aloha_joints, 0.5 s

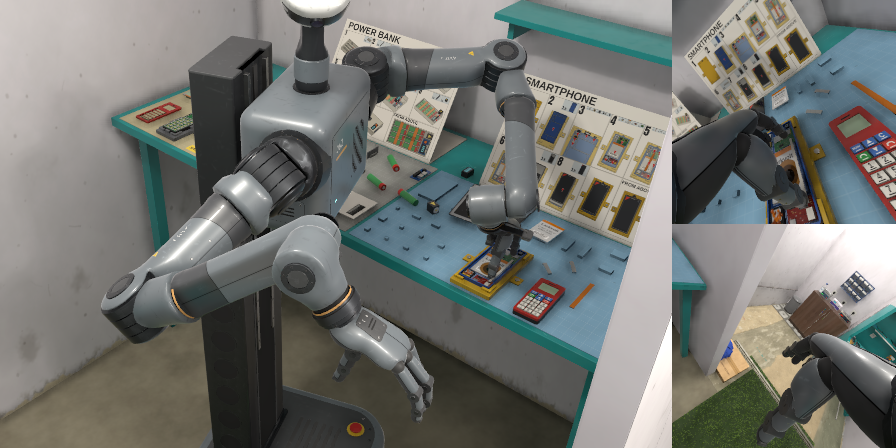R joints -36 55 63 136 82 -87 8, 353 -494 254, 0 0 -100, 100 0 0, 96, tips 17 -13 122, 29 106 123, 6 107 125, -18 107 121. L joints 87 48 -97 108 -107 100 -24, 448 137 47, 0 1 -100, -22 -98 -1, 55, tips 17 2 124, 28 -94 125, 6 -44 75, -13 -40 67. Torso joints 670. Base. Camera 521 -1208 1026, -26 78 -57, 94 33 2
[1.518, 0.833, -1.695, 1.879, -1.876, 1.745, -0.417, 0.57, 0.017, 0.002, 0.124, 0.028, -0.094, 0.125, 0.006, -0.044, 0.075, -0.013, -0.040, 0.067, -0.625, 0.964, 1.092, 2.375, 1.435, -1.527, 0.133, 1.00, 0.017, -0.013, 0.122, 0.029, 0.106, 0.123, 0.006, 0.107, 0.125, -0.018, 0.107, 0.121, 0.670, 0.000, 0.000, 0.000]

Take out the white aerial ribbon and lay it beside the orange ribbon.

[1.500, 0.809, -1.712, 1.858, -1.898, 1.734, -0.415, 0.57, 0.017, 0.002, 0.124, 0.028, -0.095, 0.125, 0.006, -0.044, 0.075, -0.013, -0.040, 0.067, -0.626, 0.964, 1.093, 2.376, 1.435, -1.527, 0.133, 1.00, 0.017, -0.013, 0.122, 0.029, 0.106, 0.124, 0.006, 0.107, 0.125, -0.018, 0.107, 0.121, 0.670, 0.000, 0.000, 0.000]
